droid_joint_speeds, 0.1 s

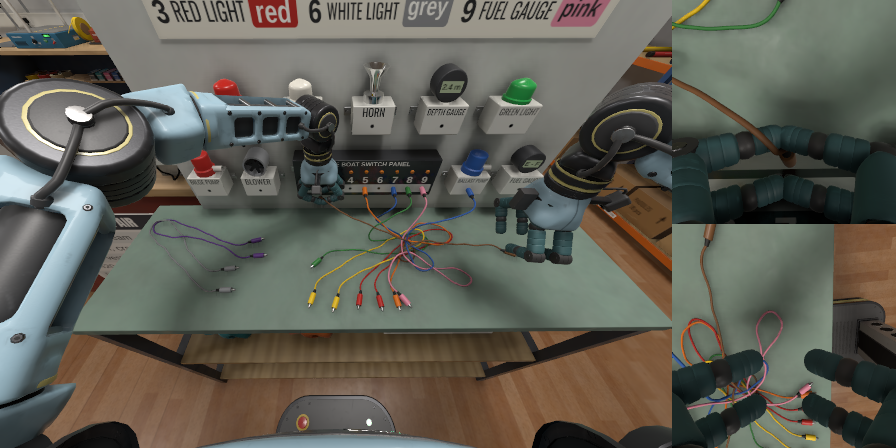R joints 115 80 -96 122 -77 103 48, 376 -321 173, -1 0 -100, -100 8 1, 26, tips 19 -21 109, 19 21 109, -19 21 109, -19 -21 109. L joints 114 4 -125 63 -56 71 135, 572 36 103, 7 0 -100, 2 100 0, 0, tips 19 3 109, 19 -7 110, -19 -5 104, -19 5 104. Torso joints 644. Base. Head 0 48. Camera 133 -2 503, 67 0 -75, 0 -100 0

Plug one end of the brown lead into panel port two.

[0.00, -0.01, 0.00, -0.01, 0.00, 0.00, 0.00, 0.77, 0.000, 0.000, 0.000, 0.000, 0.000, 0.000, 0.000, 0.000, 0.000, 0.000, 0.000, 0.000, 0.05, 0.04, 0.00, 0.13, 0.00, -0.03, 0.07, 1.00, 0.000, 0.000, 0.000, 0.000, 0.011, -0.002, 0.000, 0.000, 0.000, 0.000, 0.000, 0.000, 0.000, 0.000, 0.000, 0.00, 0.00, 0.00]
